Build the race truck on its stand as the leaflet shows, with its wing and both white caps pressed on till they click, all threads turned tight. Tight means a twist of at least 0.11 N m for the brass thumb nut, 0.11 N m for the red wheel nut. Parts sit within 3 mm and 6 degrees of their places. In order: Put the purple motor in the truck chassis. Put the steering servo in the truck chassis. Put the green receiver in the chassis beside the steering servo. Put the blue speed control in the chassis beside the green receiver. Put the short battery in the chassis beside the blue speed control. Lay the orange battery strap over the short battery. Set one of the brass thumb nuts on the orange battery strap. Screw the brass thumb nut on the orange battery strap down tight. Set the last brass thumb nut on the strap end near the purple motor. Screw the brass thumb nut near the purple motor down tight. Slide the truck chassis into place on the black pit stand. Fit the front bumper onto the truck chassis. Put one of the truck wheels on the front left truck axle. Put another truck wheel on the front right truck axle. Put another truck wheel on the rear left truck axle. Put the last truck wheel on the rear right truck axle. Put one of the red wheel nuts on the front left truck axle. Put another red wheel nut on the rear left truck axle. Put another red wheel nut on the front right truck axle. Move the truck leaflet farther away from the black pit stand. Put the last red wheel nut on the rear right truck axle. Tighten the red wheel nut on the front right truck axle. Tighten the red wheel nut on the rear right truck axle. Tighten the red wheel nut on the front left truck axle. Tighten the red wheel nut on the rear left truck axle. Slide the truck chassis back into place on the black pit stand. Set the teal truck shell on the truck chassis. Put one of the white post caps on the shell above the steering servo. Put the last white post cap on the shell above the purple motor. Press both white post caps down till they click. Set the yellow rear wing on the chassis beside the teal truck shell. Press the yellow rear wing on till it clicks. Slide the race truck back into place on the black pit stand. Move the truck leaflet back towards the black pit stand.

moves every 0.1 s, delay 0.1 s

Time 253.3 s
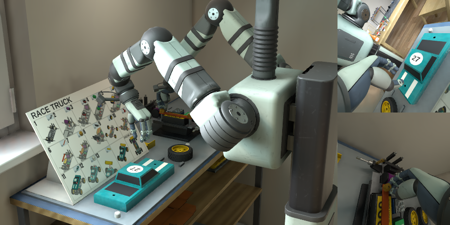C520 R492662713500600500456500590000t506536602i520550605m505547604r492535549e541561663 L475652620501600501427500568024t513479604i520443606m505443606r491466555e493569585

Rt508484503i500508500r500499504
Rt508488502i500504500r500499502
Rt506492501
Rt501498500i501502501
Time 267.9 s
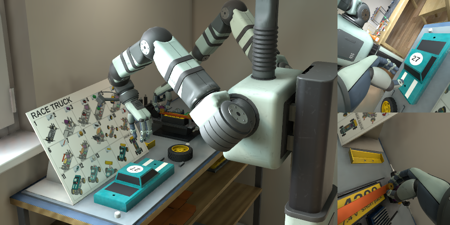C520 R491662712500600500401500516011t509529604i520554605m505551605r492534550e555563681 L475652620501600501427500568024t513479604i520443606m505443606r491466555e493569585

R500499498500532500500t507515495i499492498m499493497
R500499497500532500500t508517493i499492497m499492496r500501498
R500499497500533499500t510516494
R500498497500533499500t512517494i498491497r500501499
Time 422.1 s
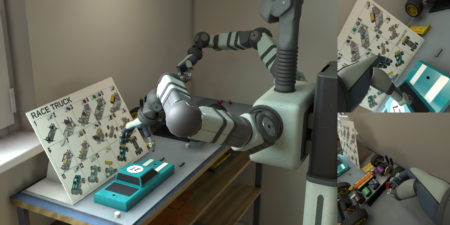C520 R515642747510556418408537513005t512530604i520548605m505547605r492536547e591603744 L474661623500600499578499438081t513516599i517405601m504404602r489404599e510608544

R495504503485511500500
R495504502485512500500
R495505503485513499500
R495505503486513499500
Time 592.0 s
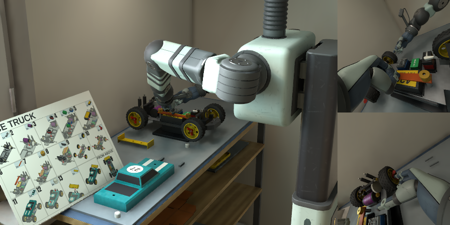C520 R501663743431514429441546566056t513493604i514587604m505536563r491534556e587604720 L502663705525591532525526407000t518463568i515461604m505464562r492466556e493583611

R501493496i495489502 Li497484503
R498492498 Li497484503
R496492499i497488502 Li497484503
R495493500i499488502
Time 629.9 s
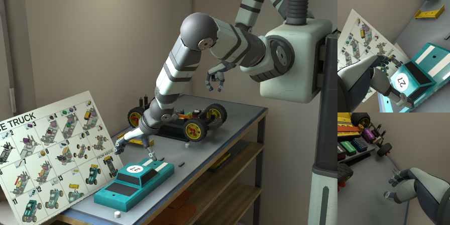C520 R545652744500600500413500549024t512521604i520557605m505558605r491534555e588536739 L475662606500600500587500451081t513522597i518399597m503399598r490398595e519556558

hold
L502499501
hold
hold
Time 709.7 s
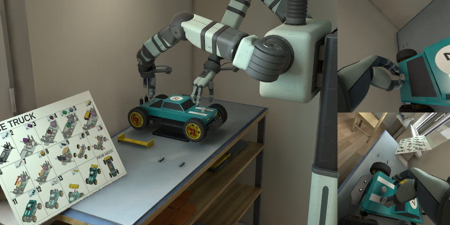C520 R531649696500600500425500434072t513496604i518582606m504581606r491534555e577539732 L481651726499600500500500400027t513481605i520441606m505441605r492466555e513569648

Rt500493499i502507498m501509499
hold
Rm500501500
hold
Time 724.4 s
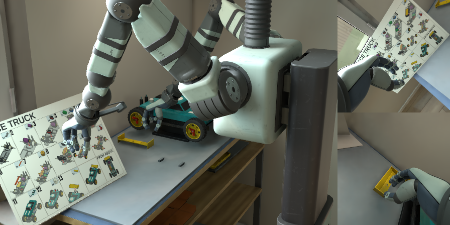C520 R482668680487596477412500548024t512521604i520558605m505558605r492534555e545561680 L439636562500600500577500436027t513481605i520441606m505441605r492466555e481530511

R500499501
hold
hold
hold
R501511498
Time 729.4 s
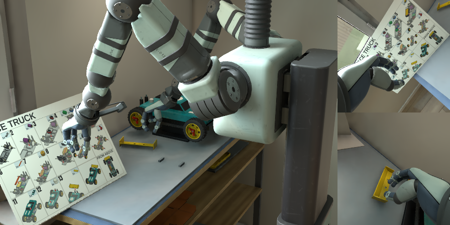C520 R481669679487596477412500548025t513519604i522557605m506558605r492534553e543561680 L439636562500600500577500436027t513481605i520441606m505441605r492466555e481530511

Rt500501501m499500501r500500502
R502499503t500502500
R505497509
R506496511r500500501
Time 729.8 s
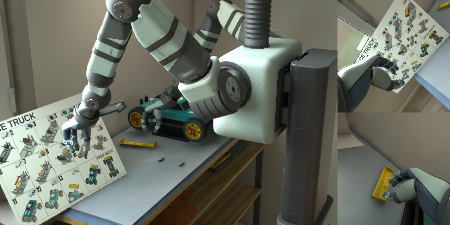C520 R481669680487596477412500548025t513521605i520558606m506558606r492533555e544561680 L439636562500600500577500436027t513481605i520441606m505441605r492466555e481530511

hold
R502499502
hold
hold
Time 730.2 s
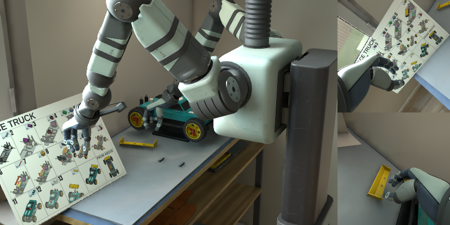C520 R482668682487596477412500548024t513521604i520558606m505558606r492533556e545561681 L439636562500600500577500436027t513481605i520441606m505441605r492466555e481530511

R504499498500493501500
R507498497500486501500e508505506
R509498497500482500500
R508498497500483500500
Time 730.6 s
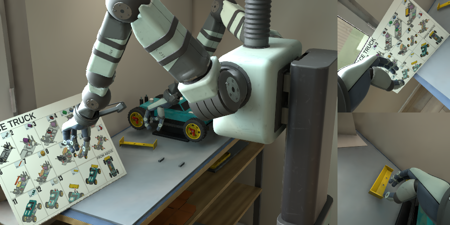C520 R484668681491596475406499533024t513521604i520558606m505558606r492533556e548562682 L439636562500600500577500436027t513481605i520441606m505441605r492466555e481530511

R505499498500490500500
R503500498500496500500
hold
R501499499
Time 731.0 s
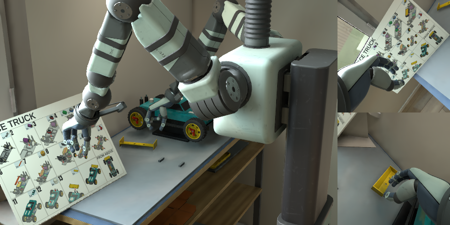C520 R486668681493596475403499524024t513521604i520558606m505558606r492533556e549562683 L439636562500600500577500436027t513481605i520441606m505441605r492466555e481530511

R500501499
R500511496
R499521493
R499523493
R499520494
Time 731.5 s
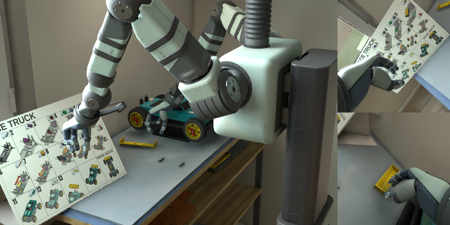C520 R485674679493596474403500524024t513521604i520558606m505558606r492533556e546568683 L439636562500600500577500436027t513481605i520441606m505441605r492466555e481530511

R500517495
R500515495
R500508496
hold
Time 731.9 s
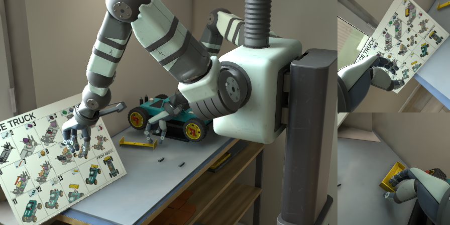C520 R485681677493596474403500524024t513521604i520558606m505558606r492533556e543573683 L439636562500600500577500436027t513481605i520441606m505441605r492466555e481530511

hold
hold
Rt500503500i500496500m500496500
Rt500505500i500494500m500494500
Ri500494500m500494500
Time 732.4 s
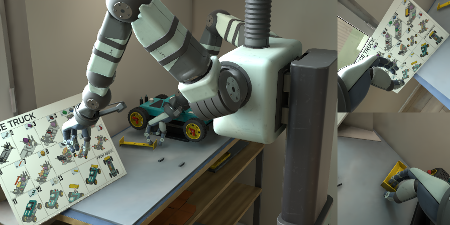C520 R485681677493596474403499524019t513523604i520554606m505555606r492533556e543573683 L439636562500600500577500436027t513481605i520441606m505441605r492466555e481530511

Rt500504500i500494500m500494500
Rt500504500i500494500m500494500
Rt500504500i500493500m500494500
Rt500504500i500493499m500494499
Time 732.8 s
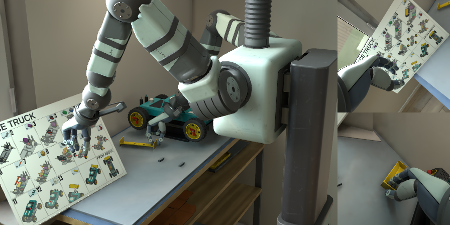C520 R485681677493596474403499524006t513528604i520547606m506547606r492533556e543573683 L439636562500600500577500436027t513481605i520441606m505441605r492466555e481530511

Rt500505500m500495499
Rt500505500
Rt500504498i499498499
Rt501514494i497493497m499494496r500501498
Rt503523489i496488495m498489493r500500497
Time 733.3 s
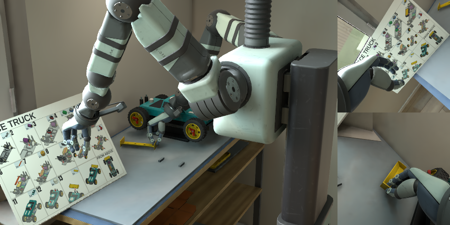C520 R485681677493596474403499524000t513531604i520543605m506543605r492533556e543573683 L439636562500600500577500436027t513481605i520441606m505441605r492466555e481530511

R500498500t503525488i496487494m498488493
R501495500t503525488i497487494r500500498
R501489500r500500498
R501480499i495490495m497488493r500500498
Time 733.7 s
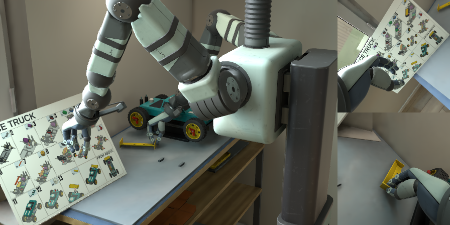C520 R485680677493596474403499524000t513532604i521540605m507543605r492534552e544571683 L439636562500600500577500436027t513481605i520441606m505441605r492466555e481530511

R501474499t504526487m497487492r500500498
R501472499
R501479499r500500498
R500489499
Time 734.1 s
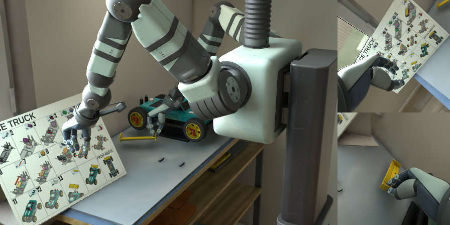C520 R485670677493596475403499524000t512533604i522540604m504543605r492534550e547563682 L439636562500600500577500436027t513481605i520441606m505441605r492466555e481530511

hold
Ri494490495r500501499
hold
R500492501500502500500
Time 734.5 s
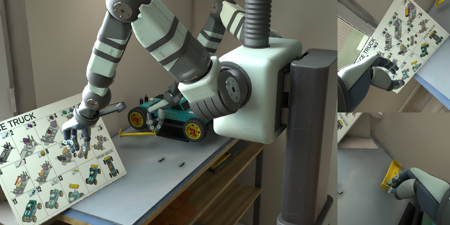C520 R485669677493596474403500524000t512533604i522540604m504543605r492534549e547562682 L439636562500600500577500436027t513481605i520441606m505441605r492466555e481530511

R499479504500505500500t505526487i494489495r500501499
R497465508500509501500
R496454510500513501500
R495449512500515501500t505524488i496485493r500501499
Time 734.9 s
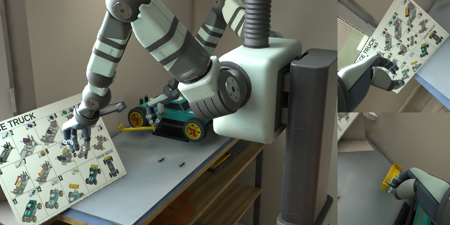C520 R483659680490596475406499533000t513534604i519543606m504542605r492535547e551552679 L439636562500600500577500436027t513481605i520441606m505441605r492466555e481530511

R494449513501517501500
R494456513501519501500
R493464513501520501500e505479485
R494474512500519501500e499486487
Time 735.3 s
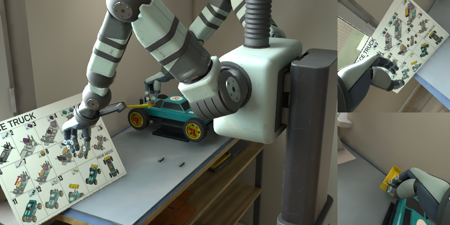C520 R481641685484596479415498553000t513533604i521542606m504542605r492536547e555542674 L440636562500600500577500436027t513481605i520441606m505441605r492466555e481530511

R494482512500519501500e493490488
R495489512501520501500
R495492510501520501500
R496493510500519501500
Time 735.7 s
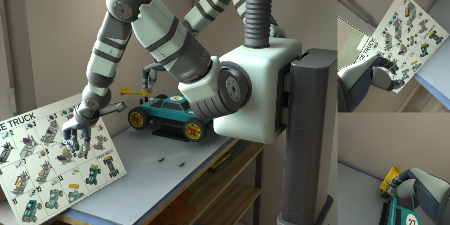C520 R478633691477596485436496576000t513533604i521542606m504542605r492536547e552536667 L439636562500600500577500436027t513481605i520441606m505441605r492466555e481530511

R496493510500520501500
R496494510501520501500
R495496509501520501500t503524488i495485492
R495497510500519501500
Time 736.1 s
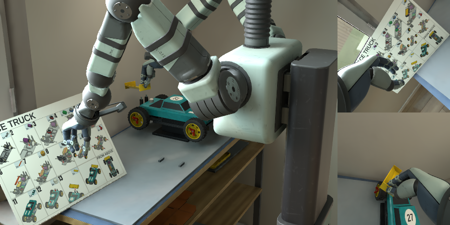C520 R475631695473596493459495591000t513533604i521542606m504542605r492536547e545536662 L439636562500600500577500436027t513481605i520441606m505441605r492466555e481530511

R495498510500519501500
R496499509501520501500
R496500509501520502500
R496501509501520502500
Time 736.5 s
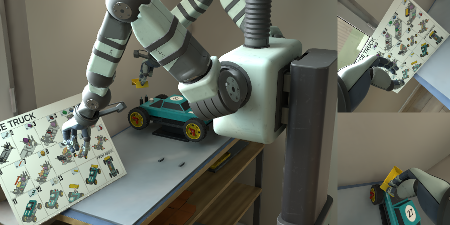C520 R472631700470595501487495599000t513533604i519543605m504542605r492536547e537538658 L439636562500600500577500436027t513481605i520441606m505441605r492466555e481530511

R496502509501520501500
R496502508501519501500
R496501509500519501500
R496502509500520501500
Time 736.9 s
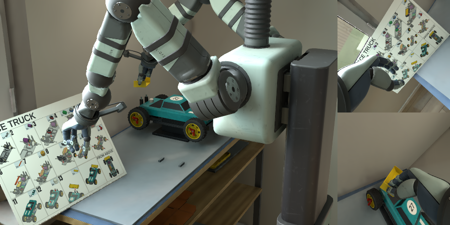C520 R470632704470595510515494599000t513533604i519543605m504542605r492536547e528544654 L439636562500600500577500436027t513481605i520441606m505441605r492466555e481530511

R495502510501520501500t503523488
R494504511501519501500
R493505514501519501500
R493509517501519501500
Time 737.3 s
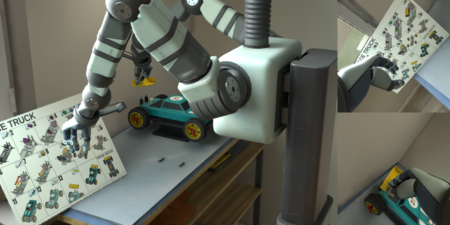C520 R468633708473595518542494591000t512533603i519543605m504542605r492536547e519555651 L439636562500600500577500436027t513481605i520441606m505441605r492466555e481530511

R492513521501519501500
R491518519500515501500e477561490
R492522511500509501500
R495522504501503501500t502523489 L502499500
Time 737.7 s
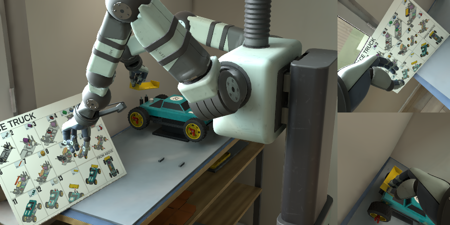C520 R464640716478594524563494578000t512533603i519543605m504542605r492536547e511576648 L439636562500600500577500436027t513481605i520441606m505441605r492466555e481530511

R499520502501501501500
R501514501
R502507500
hold
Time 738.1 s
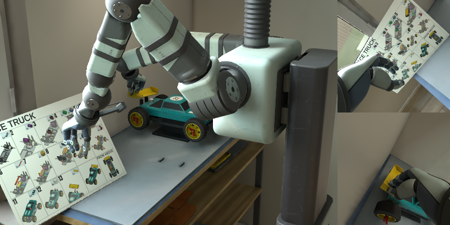C520 R462648717478594525564494577000t512533604i518542605m504542605r492536547e510584647 L440636562500600500577500436027t513481605i520441606m505441605r492466555e481530511

hold
hold
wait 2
R504499500
R505499500
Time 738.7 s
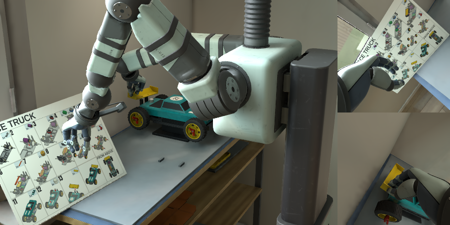C520 R462648717478594526564494577000t512533604i518542605m504542605r492536547e510584647 L439636562500600500577500436027t513481605i520441606m505441605r492466555e481530511

hold
hold
hold
R502499500501496498500
